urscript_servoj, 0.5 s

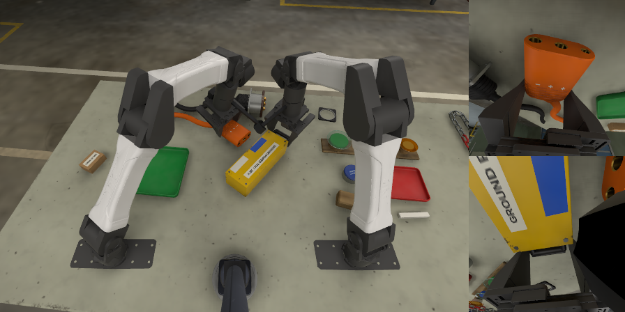R joints 20 32 84 64 94 61, 410 -143 27, 1 -6 -100, 66 75 -4, 70. L joints 36 48 56 74 106 84, 446 27 33, 20 20 -96, -75 67 -1, 70. Camera -88 0 635, 58 0 -82, 1 -100 0
servoj([0.3499, 0.5576, 1.4743, 1.1176, 1.6360, 1.0670]) # right
rq_move(17) # right
servoj([0.6284, 0.8323, 0.9776, 1.2908, 1.8556, 1.4654]) # left
rq_move(19) # left

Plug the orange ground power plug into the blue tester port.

servoj([0.2088, 0.8429, 1.1332, 1.4416, 1.2703, 0.9029]) # right
servoj([0.6454, 0.8344, 0.9857, 1.2855, 1.8580, 1.4718]) # left
rq_move(53) # left
